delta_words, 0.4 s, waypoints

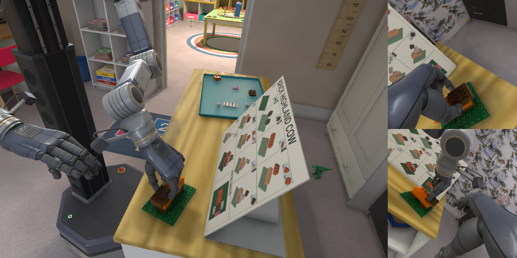R -241 384 334, 42 90 -14, 89 -44 -14, 96, tips 15 -12 123, 21 106 124, 4 106 125, -13 107 122, -28 104 102. L -49 459 343, -1 100 -3, -87 1 50, 15, tips 16 -26 124, 16 -66 125, 7 -45 62, -10 -42 56, -22 -42 51. Base. Camera 1311, 3 61 80, 100 -6 0

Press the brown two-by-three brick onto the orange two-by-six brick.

R right 0 tipaway 0i500500500r500500500 L left 1 down 5 close 15t502481495i503518494m500500500r500500501l501500500 B500500500
